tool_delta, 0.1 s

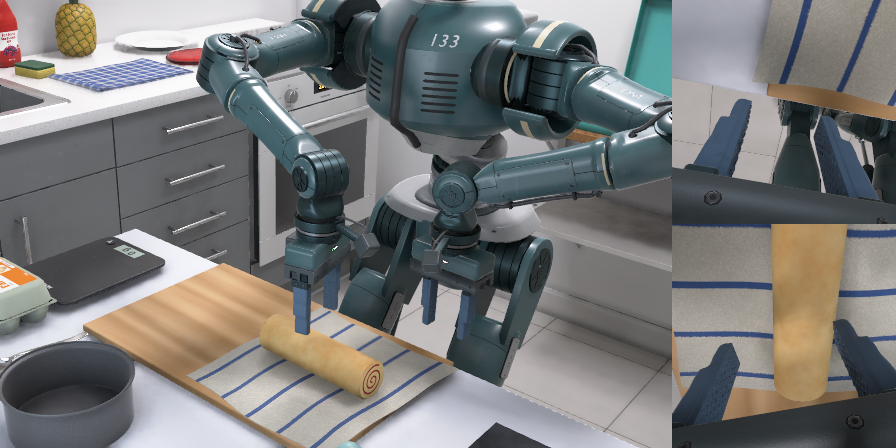R -11 600 1070, -1 100 -1, -46 -1 -89, 73. L 176 617 1081, -1 100 0, -76 0 65, 50. Base. Camera 692, 1 40 92, 100 -3 0

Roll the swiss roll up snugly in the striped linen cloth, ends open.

R477468499501500462500 L500500501 B500500500
